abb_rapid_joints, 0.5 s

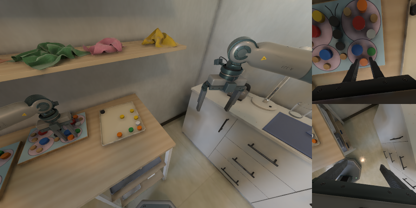R joints 106 53 -88 117 -75 98 -115, 515 -271 240, 0 0 -100, 0 -100 0, 128. L joints 56 79 -63 110 -98 86 -119, 479 516 32, 0 0 -100, 52 -86 0, 40. Torso joints 631. Base. Camera 139 2 585, 76 1 -65, 1 -100 0
T_ROB_R: MoveAbsJ [105.6,52.6,-88.4,116.8,-75.1,98.1,-114.6], vmax, fine, tool0;
T_ROB_R: g_MoveTo 128.0;
T_ROB_L: MoveAbsJ [56.0,79.2,-62.6,110.3,-97.8,86.3,-118.9], vmax, fine, tool0;
T_ROB_L: g_MoveTo 40.3;
Set_torso [631.1];
Set_base [0.0,0.0,0.0];

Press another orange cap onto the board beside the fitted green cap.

T_ROB_L: MoveAbsJ [57.6,79.5,-61.3,111.0,-96.5,88.8,-118.7], vmax, fine, tool0;
T_ROB_L: g_MoveTo 36.3;
Set_base [0.0,-0.1,0.0];
